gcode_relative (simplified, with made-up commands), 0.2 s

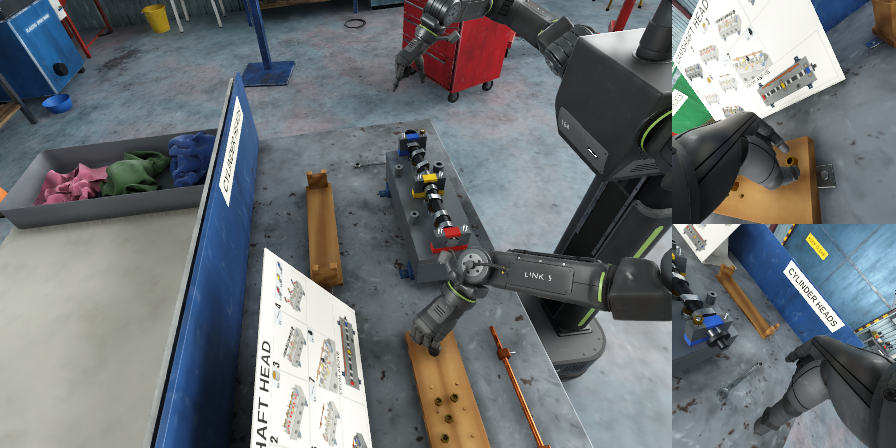R 453 -329 252, 0 0 -100, 96 27 0, 57, tips 13 -9 104, 13 85 105, 5 36 62, -8 34 55, -18 33 50. L 558 333 37, 5 2 -100, -89 -46 -5, 11, tips 13 -23 104, 13 -56 105, 6 -37 62, -8 -34 55, -18 -33 50. Base. Camera 710 674 773, 0 -68 -73, -99 9 -9

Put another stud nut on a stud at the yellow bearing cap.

T2 G91 G1 X0.0 Y0.1 Z-2.0 A0.0 B0.0 C0.0 S5.5
T2 M100 (thumb) 0.0 -2.0 0.0
T2 M100 (index) 0.0 2.0 0.0
